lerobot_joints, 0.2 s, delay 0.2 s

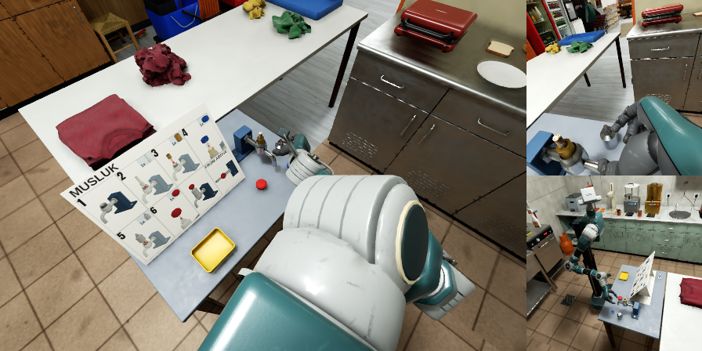R joints -40 18 33 122 -10 -52 115, 304 -510 138, 71 -12 -69, -17 -99 0, 26, tips 15 18 125, 15 75 125, 6 43 75, -10 40 66, -21 39 60. Torso joints 821. Base. Head -57 57. Camera 87 -63 729, 29 -45 -84, -84 -54 0
{"j1.pos": -40.0, "j2.pos": 18.1, "j3.pos": 32.7, "j4.pos": 122.3, "j5.pos": -10.3, "j6.pos": -51.9, "j7.pos": 115.2, "grip.pos": 27, "thumb_x.pos": 15.1, "thumb_y.pos": 18.4, "thumb_z.pos": 124.7, "index_x.pos": 15.3, "index_y.pos": 75.0, "index_z.pos": 125.0, "middle_x.pos": 6.1, "middle_y.pos": 43.3, "middle_z.pos": 74.5, "ring_x.pos": -9.7, "ring_y.pos": 40.1, "ring_z.pos": 66.0, "little_x.pos": -21.3, "little_y.pos": 38.9, "little_z.pos": 59.8, "t1.pos": 820.7, "forward.pos": 0.0, "left.pos": 0.0, "turn_left.pos": 0.0, "pan.pos": -57.3, "tilt.pos": 57.2}

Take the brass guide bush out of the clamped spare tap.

{"j1.pos": -33.4, "j2.pos": 22.0, "j3.pos": 28.4, "j4.pos": 117.5, "j5.pos": -9.5, "j6.pos": -47.9, "j7.pos": 113.6, "grip.pos": 27, "thumb_x.pos": 15.2, "thumb_y.pos": 18.2, "thumb_z.pos": 124.7, "index_x.pos": 15.3, "index_y.pos": 74.9, "index_z.pos": 125.0, "middle_x.pos": 6.1, "middle_y.pos": 43.3, "middle_z.pos": 74.9, "ring_x.pos": -9.7, "ring_y.pos": 39.8, "ring_z.pos": 66.2, "little_x.pos": -21.3, "little_y.pos": 38.8, "little_z.pos": 60.1, "t1.pos": 820.9, "forward.pos": 0.0, "left.pos": 0.0, "turn_left.pos": 0.0, "pan.pos": -57.3, "tilt.pos": 57.1}
